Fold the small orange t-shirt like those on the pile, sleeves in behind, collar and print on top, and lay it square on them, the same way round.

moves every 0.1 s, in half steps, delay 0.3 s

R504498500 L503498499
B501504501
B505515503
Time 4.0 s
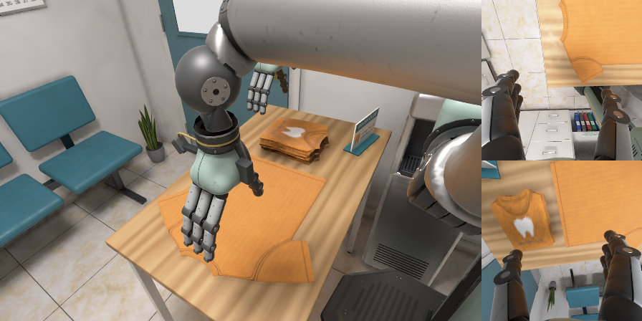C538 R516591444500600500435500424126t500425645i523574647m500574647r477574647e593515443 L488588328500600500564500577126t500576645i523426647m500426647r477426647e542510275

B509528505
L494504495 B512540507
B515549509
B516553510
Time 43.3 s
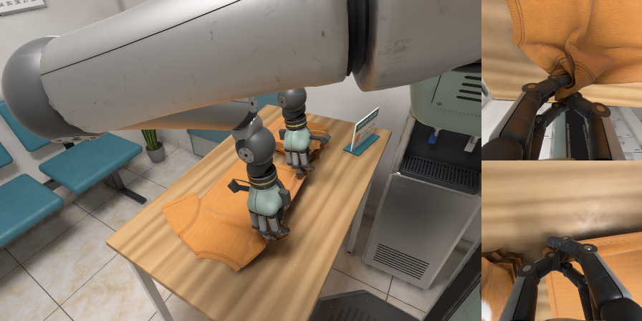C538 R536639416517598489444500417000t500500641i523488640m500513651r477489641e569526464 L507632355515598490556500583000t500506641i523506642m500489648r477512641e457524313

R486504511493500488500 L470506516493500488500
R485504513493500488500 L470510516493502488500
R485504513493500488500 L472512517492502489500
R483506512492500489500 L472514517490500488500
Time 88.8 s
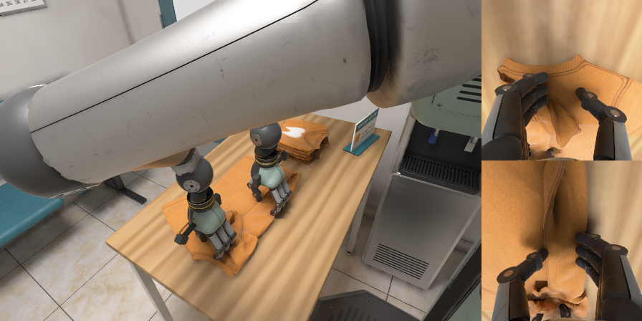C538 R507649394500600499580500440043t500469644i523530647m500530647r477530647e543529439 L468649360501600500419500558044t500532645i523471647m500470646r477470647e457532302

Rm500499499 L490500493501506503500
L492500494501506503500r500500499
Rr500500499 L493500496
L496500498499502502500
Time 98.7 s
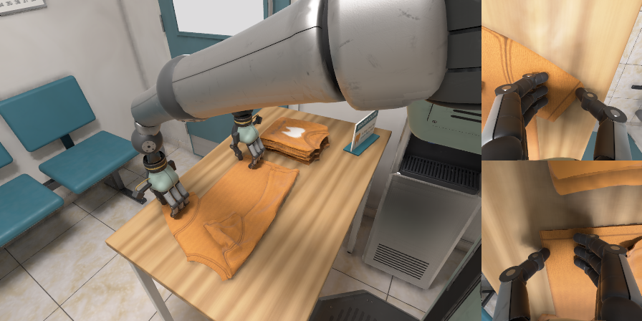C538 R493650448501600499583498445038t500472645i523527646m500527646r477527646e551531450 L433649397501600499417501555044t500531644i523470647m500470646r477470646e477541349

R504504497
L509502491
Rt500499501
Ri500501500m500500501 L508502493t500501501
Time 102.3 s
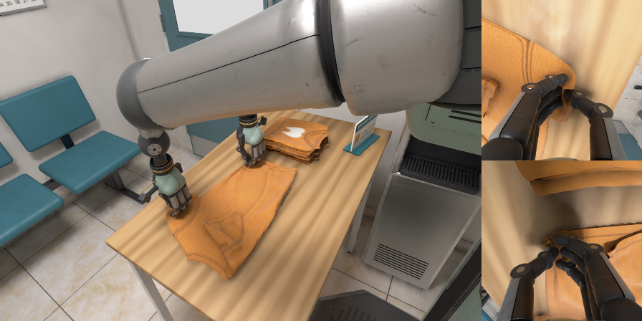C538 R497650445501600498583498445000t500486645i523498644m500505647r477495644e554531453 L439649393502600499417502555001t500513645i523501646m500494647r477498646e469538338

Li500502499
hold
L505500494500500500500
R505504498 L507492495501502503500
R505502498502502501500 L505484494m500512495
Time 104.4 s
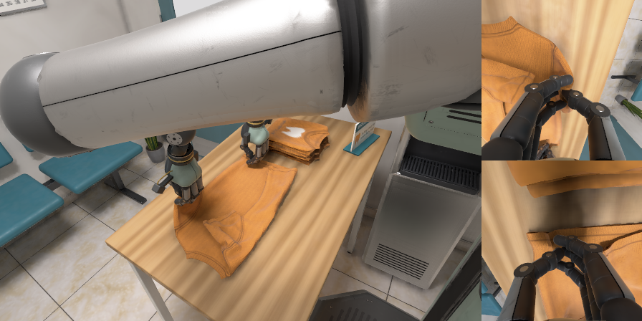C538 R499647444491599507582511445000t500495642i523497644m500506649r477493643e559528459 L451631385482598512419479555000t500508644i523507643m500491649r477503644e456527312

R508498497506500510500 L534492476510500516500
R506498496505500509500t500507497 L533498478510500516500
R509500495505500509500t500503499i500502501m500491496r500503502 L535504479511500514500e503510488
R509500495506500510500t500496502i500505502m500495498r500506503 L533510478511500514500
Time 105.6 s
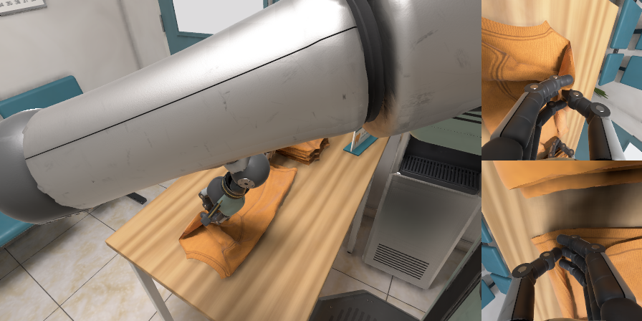C538 R502647442472594519578534447000t500492643i523501645m500505648r477499645e566528463 L470633372452581532432442545000t500508644i523507643m500491649r477503644e457535298

R506502496504500506500i500499500e518520504 L516516490507502508500
R505502498502500505500e514518503 L515514492504500506500
R505500498503500504500 L512514493503500504500
R504500495503500504500 L511516492503500504500
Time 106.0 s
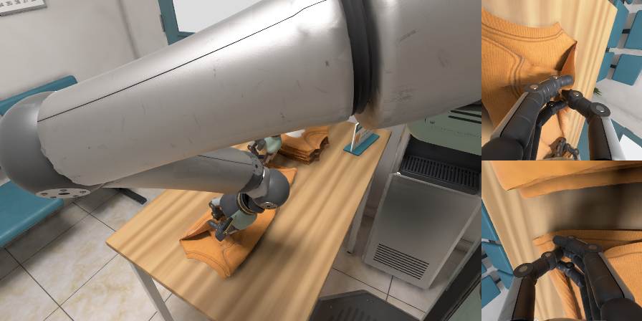C538 R503647441467592523576540449000t500494642i523496643m500505648r477493643e568530464 L474638369446575537438434542000t500508644i523507643m500491649r477503644e457534304

R504500497503500504500 L508512493
L507510495
R501498498
hold
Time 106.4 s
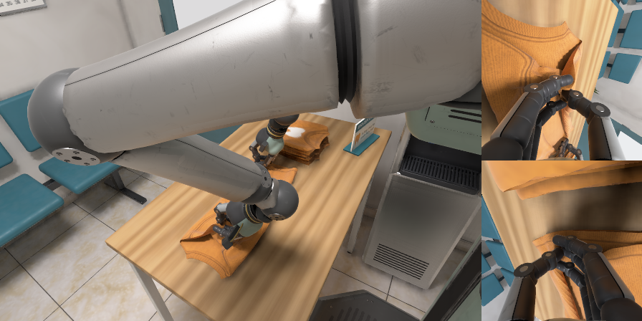C538 R504648441465590524575543450000t500495642i523496643m500506648r477493643e571532465 L476641367443573539440431541000t500508644i523507643m500491649r477503644e458532315

hold
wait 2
L501498498502500501500
R501498498
hold
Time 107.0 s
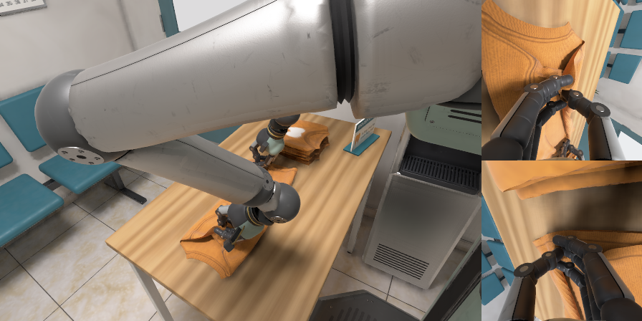C538 R504648441464590525575543450000t500495642i523496643m500506648r477493643e571533465 L477642367443573539440431541000t500508644i523507643m500491649r477503644e458533316

hold
hold
R500488500498500499500t500507496i500501500m500488494r500501500
R498478499495500496500t500497499i500512502m500499497r500513503
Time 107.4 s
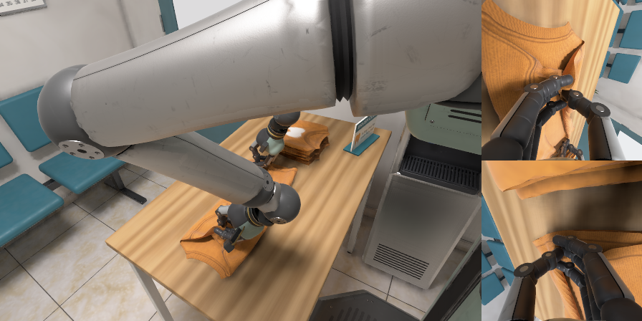C538 R504648441464590525575543450000t500495642i523496643m500506648r477493643e571533465 L477642367443572539440431540000t500508644i523507643m500491649r477503644e458533317

R496472500495500493500t500481502i500524503m500515499r500526504
R494470499494500490500t500474503i500528503m500521499r500536503
R490470502492498489500t500476503m500517500
R488474503493498488500i500517501m500516500r500517500
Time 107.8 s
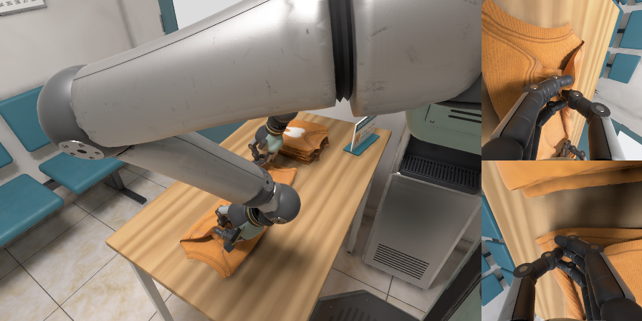C538 R503645441466591523576541449000t500493642i523502644m500507647r477499644e571531465 L477642367443572539440431540000t500508644i523507643m500491649r477503644e458533317

R483480503492500485500t500492500i500510500
R479486503490500484500
R474490507488500483500
R468490511488500483500
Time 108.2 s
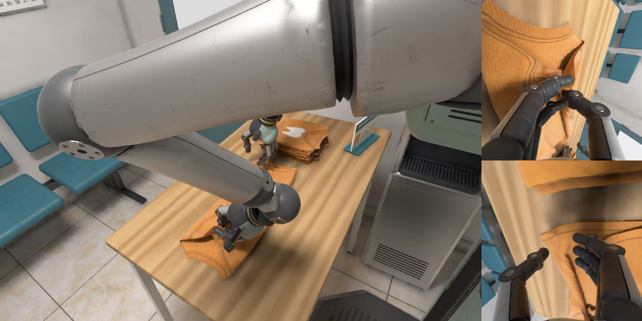C538 R501639441474595517579531448041t500469645i523528647m500528647r477530647e569527465 L477642367443572539440431540000t500508644i523507643m500491649r477503644e458533317

R467492513490500484500
R464492514490500484500
R464494514491500487500 L503498499
R464496514493500488500
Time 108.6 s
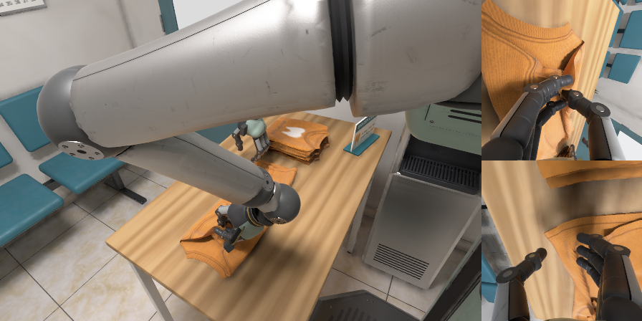C538 R494638443487599509582516445048t500466645i523532647m500532647r477532647e562525461 L477642367443572539440431540000t500508644i523507643m500491649r477503644e458533317

R472498513494500490500
R476496508495500493500
R489496504
hold
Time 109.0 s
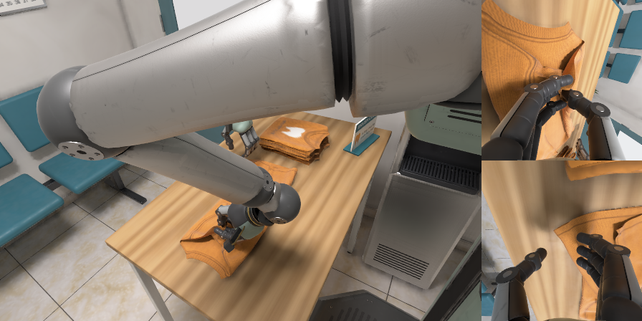C538 R486637446497600502583503445048t500466645i523532647m500532647r477532647e553526454 L477642367443572539440431540000t500508644i523507643m500491649r477503644e458533317

hold
hold
hold
hold
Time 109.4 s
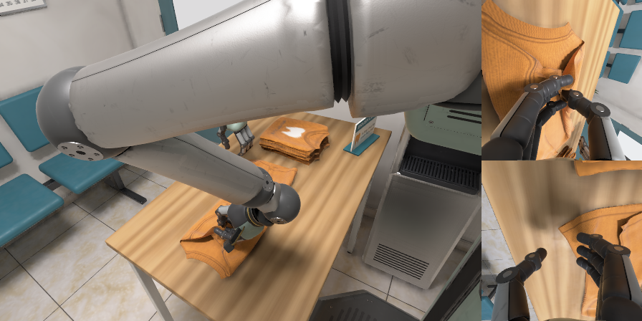C538 R484637447500600500583500445048t500466645i523532647m500532647r477532647e548527449 L477642367443572539440431540000t500508644i523507643m500491649r477503644e458533317

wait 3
Ri500509501m500509501r500509501
hold
Ri500509501m500509501r500509501
Ri500509500m500509500r500509500
Ri500509500m500509500r500509500
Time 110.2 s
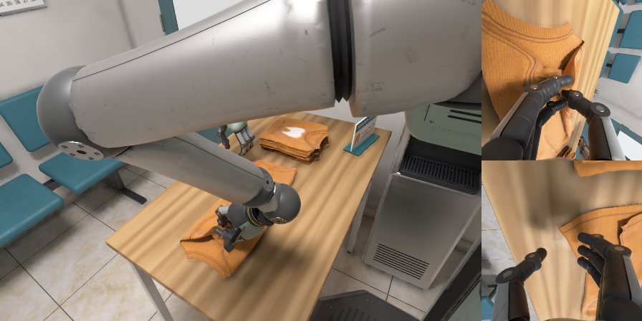C538 R484637447499600500583501445052t500466645i523536647m500536648r477536647e549527449 L477642367443572539440431540000t500508644i523507643m500491649r477503644e458533317

Ri500509500m500509500r500509500
Ri500509499m500509499r500509499
Ri500509499m500509499r500509499
Ri500509499m500509499r500509499
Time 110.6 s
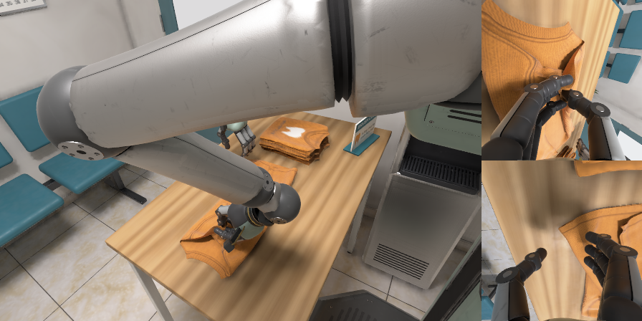C538 R484637447499600500583501445063t500466645i523547648m500547648r477546648e549527449 L477642367443572539440431540000t500508644i523507643m500491649r477503644e458533317

Ri500509498m500509498r500509498
Ri500509498m500509498r500509498
Ri500509498m500509498r500509498
R501498498i500509497m500509497r500509497
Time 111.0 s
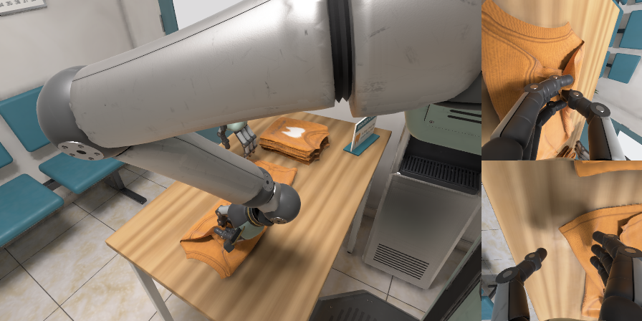C538 R484637447499600500583501445073t500467645i523557647m500558647r477557647e549527449 L477642367443572539440431540000t500508644i523507643m500491649r477503644e458533317

R501498494i500509497m500509497r500509497
R499500488i500509497m500509497r500509497
R499500484i500509497m500509497r500509497
R499500479i500507497m500509496r500507497
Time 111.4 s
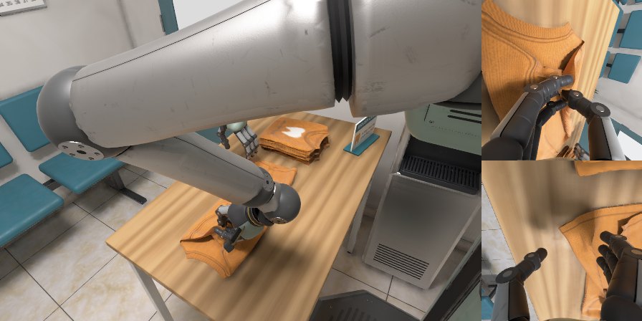C538 R484636447499600500583501445083t500467645i523568644m500568645r477568644e548527449 L477642367443572539440431540000t500508644i523507643m500491649r477503644e458533317

R498500477i500506498m500507497r500506498
R496500476m500505498
R497500474i500503499m500503499r500503499
R499502475i500503499m500503499r500503499
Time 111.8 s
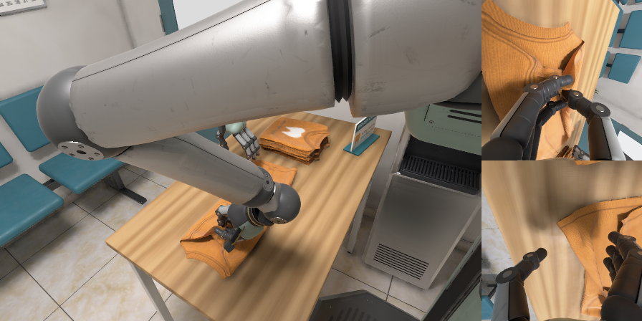C538 R483637443499600500583501445094t500466645i523578641m500579641r477577641e548527448 L477642367443572539440431540000t500508644i523507643m500491649r477503644e458533317

R498504477m500503499
R498504477501500498500m500503499r500503499
R500504478i500502499m500503499
R502506479m500503499r500502499
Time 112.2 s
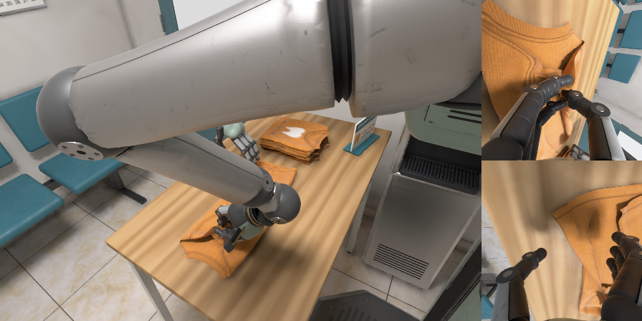C538 R482638438499600500583500445099t500466645i523582639m500583639r477581639e546528446 L477642367443572539440431540000t500508644i523507643m500491649r477503644e458533317

R502508481i500502500r500502500
R504508482m500503499r500502500
R505510485i500502500r500502500
R505514485i500503499m500503499r500503499
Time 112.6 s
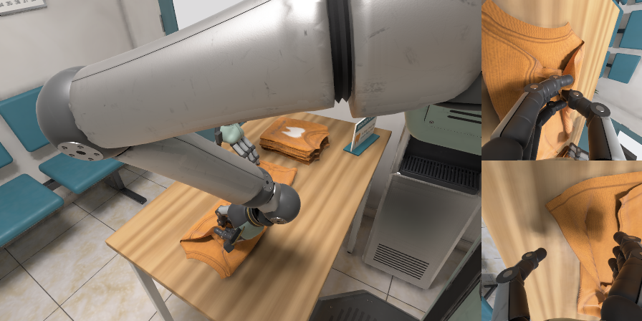C538 R481639433500600501583500445103t500466645i523584639m500587638r477584639e544529443 L477642367443572539440431540000t500508644i523507643m500491649r477503644e458533317

R506516487i500503499m500503499r500503499
R505518489i500503499m500503499r500503499
R505518489i500503498m500503498r500503498
R505520489i500503498m500504498r500503498
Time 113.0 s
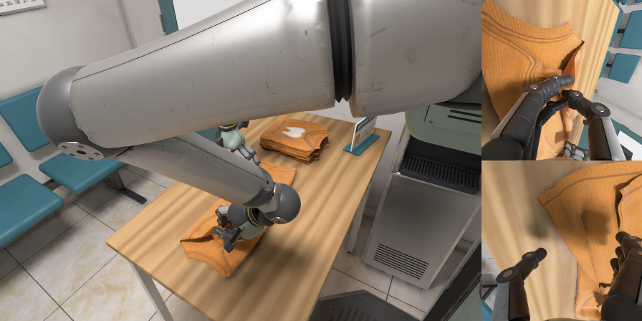C538 R482642430500600500583500445106t500466645i523587638m500590637r477587638e544531442 L477642367443572539440431540000t500508644i523507643m500491649r477503644e458533317

R506518492i500503499r500503499
R507516495m500503498
R506514496i500502499m500504497r500502499
R505510498i500503498r500503498
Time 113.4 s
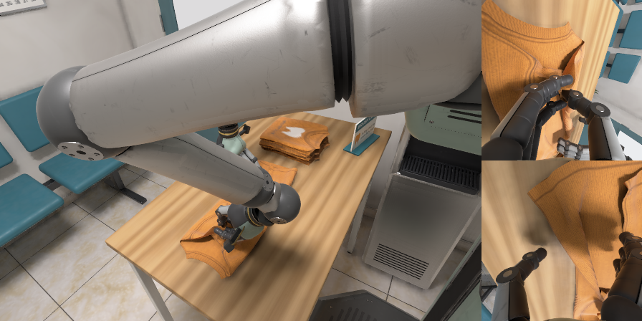C538 R482647428500600501583500445111t500466645i523590636m500595634r477591636e543534440 L477642367443572539440431540000t500508644i523507643m500491649r477503644e458533317

R503504499i500503498r500504497
R503500499m500502499r500503498
Ri500502499m500502499r500502499
Rm500502498
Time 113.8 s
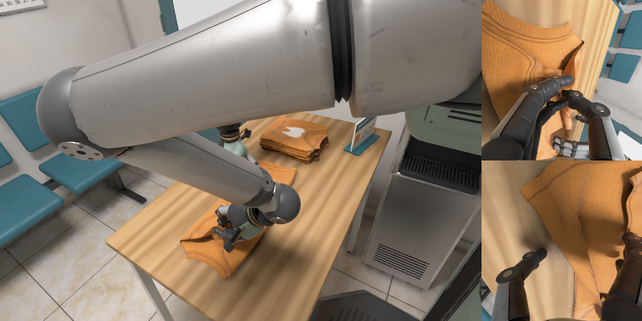C538 R483650427501600501583500445115t500466645i523594635m500599632r477594635e543536439 L477642367443572539440431540000t500508644i523507643m500491649r477503644e458533317

Ri500502499m500501499r500502499
R504496500498500499500i500502499r500502499
R505496498497500496500r500502498
R505496498495500496500i500502498r500503498
R509496495495500496500i500503498
R509496495495502496500
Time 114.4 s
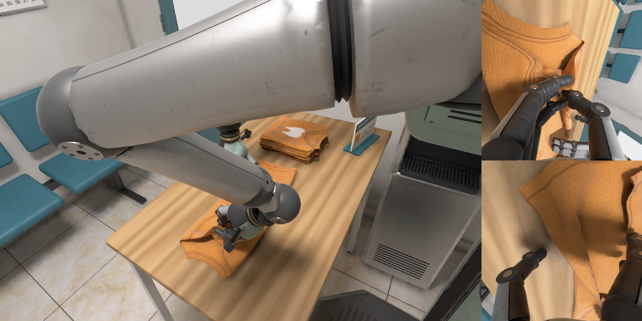C538 R483650427501600500583499445118t500466645i523597633m500602630r477598632e543536439 L477642367443572539440431540000t500508644i523507643m500491649r477503644e458533317

R509496495495500496500
R511498496497500496500i500501499
R512498497497500496500
R513496495497500496500
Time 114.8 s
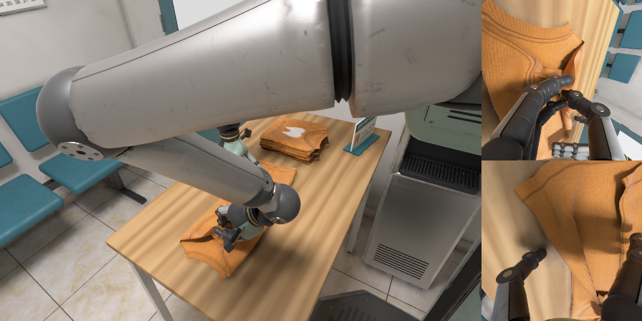C538 R484650426504600497583495444118t500466645i523601630m500602630r477602630e543537438 L477642367443572539440431540000t500508644i523507643m500491649r477503644e458533317

R514496494
R517496493
R520498492498500499500
R520498492
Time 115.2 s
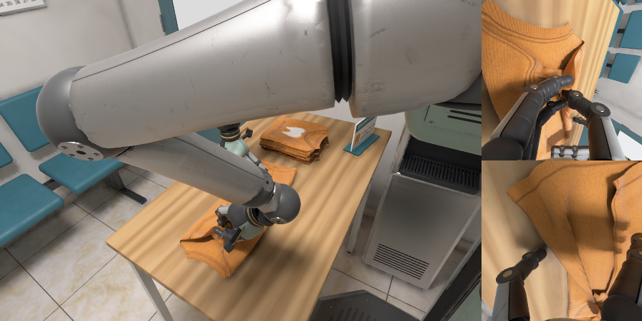C538 R486649425507600494583491444118t500466645i523602630m500602630r477602630e543537438 L477642367443572539440431540000t500508644i523507643m500491649r477503644e458533317

R520496492
R519494494500498500500e503490508
R520492496500496500500e504488511
R522492495502494501500
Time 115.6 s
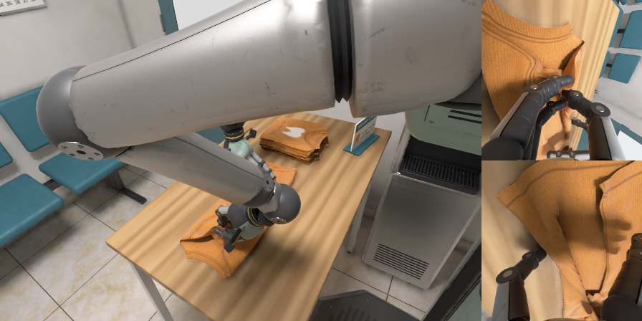C538 R490649423508599494583490444118t500466645i523602629m500602630r477602630e545536440 L477642367443572539440431540000t500508644i523507643m500491649r477503644e458533317

R526494497502494501500
R525494499499496502500
R524494501499494502500
R523496502501494503500
